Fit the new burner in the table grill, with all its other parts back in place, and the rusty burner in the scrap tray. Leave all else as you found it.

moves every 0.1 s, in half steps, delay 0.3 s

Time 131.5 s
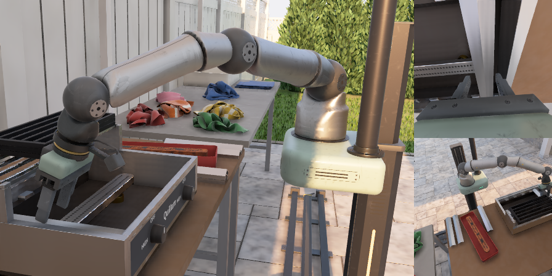C515 R433588436467594508477500403058e517516490

R549486593500500494500
R549492593500500494500
R551496591499500492500
R549498595
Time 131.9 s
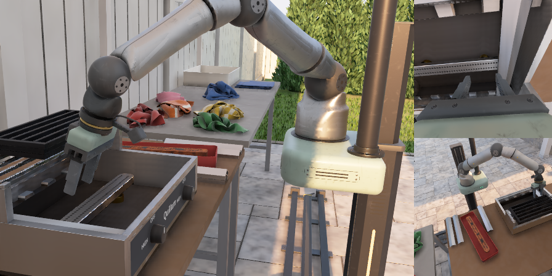C515 R441582453470595507477500403058e521490501

R549498595500500494500
R551498591499500492500
R547502591
R547502593500500494500
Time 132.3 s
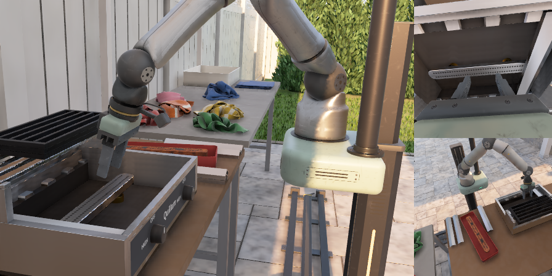C515 R452581474473596506478500403058e527474513

R549502593499500492500
R549504593499500492500
R549504593500500494500
R547502593500502494500
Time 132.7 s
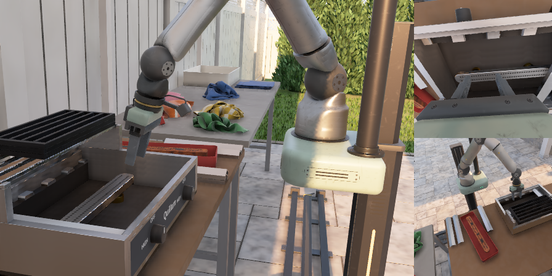C515 R463581495477597505478500402058e533463524

R547504593500502494500
R547504591498500494500
R549504591498500494500
R549506591500500494500
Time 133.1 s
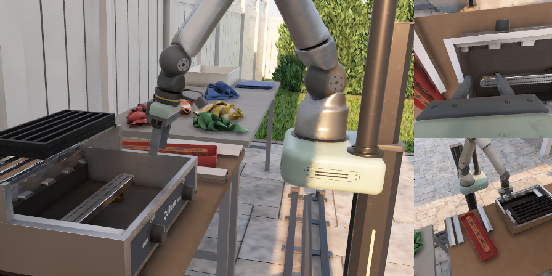C515 R474582516482598504477500403058e538456536

R547506591500500494500
R547506593500500494500
R547510593500500494500
R547516589500500494500
